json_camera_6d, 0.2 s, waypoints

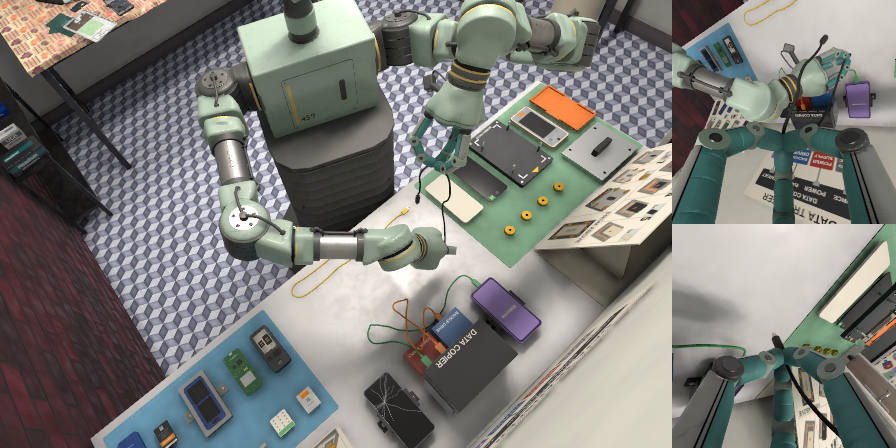R 247 57 1049, 58 5 81, 48 -83 -29, 0, tips 0 -7 146, 6 2 147, -5 1 148. L 174 -100 799, -18 79 59, 61 -38 69, 0, tips 0 6 133, 7 -5 134, -7 -5 134. Base. Camera 1873, -12 -47 -87
{"right": {"position": [0.247, 0.057, 1.049], "rotation": [-0.657, -0.557, 0.509, 0.479, -0.829, -0.289], "gripper": 0.000, "thumb": [0.000, -0.007, 0.146], "index": [0.006, 0.002, 0.147], "middle": [-0.005, 0.001, 0.148]}, "left": {"position": [0.174, -0.100, 0.799], "rotation": [-0.770, -0.488, 0.411, 0.612, -0.379, 0.694], "gripper": 0.000, "thumb": [0.000, 0.006, 0.133], "index": [0.007, -0.005, 0.134], "middle": [-0.007, -0.005, 0.134]}, "base": [0.000, 0.000, 0.000]}

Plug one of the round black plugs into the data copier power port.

{"right": {"position": [0.247, 0.057, 1.048], "rotation": [-0.672, -0.527, 0.520, 0.462, -0.848, -0.261], "gripper": 0.022, "thumb": [0.000, 0.010, 0.136], "index": [-0.019, -0.011, 0.128], "middle": [0.021, -0.013, 0.128]}, "left": {"position": [0.174, -0.100, 0.800], "rotation": [-0.770, -0.488, 0.412, 0.612, -0.380, 0.694], "gripper": 0.000, "thumb": [0.000, -0.006, 0.124], "index": [-0.009, 0.005, 0.120], "middle": [0.009, 0.005, 0.120]}, "base": [0.000, 0.000, 0.000]}
